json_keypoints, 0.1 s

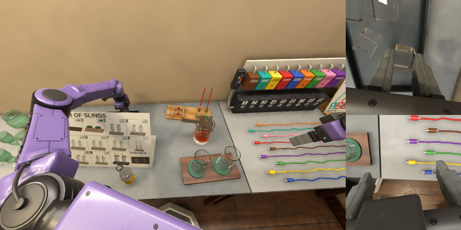R 504 -337 1118, 21 15 -97, 57 -82 0, 94. L 551 510 864, 0 1 -100, 98 21 0, 29. Base. Head 20 51. Camera 122 26 1536, 59 21 -78, 34 -94 0
{"right": {"points": [478.7, -355.2, 1234.0, 471.7, -290.4, 1118.2, 537.0, -383.8, 1118.1]}, "left": {"points": [551.6, 509.3, 983.6, 575.6, 515.1, 863.6, 527.4, 504.8, 863.6]}, "base": [0.0, 0.0, 0.000], "head": [0.348, 0.889]}

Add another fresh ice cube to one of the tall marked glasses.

{"right": {"points": [478.3, -355.3, 1234.1, 471.3, -290.5, 1118.4, 536.6, -384.0, 1118.2]}, "left": {"points": [550.9, 495.5, 1024.7, 561.0, 497.3, 904.7, 540.7, 494.9, 904.7]}, "base": [0.1, 0.0, 0.000], "head": [0.346, 0.889]}
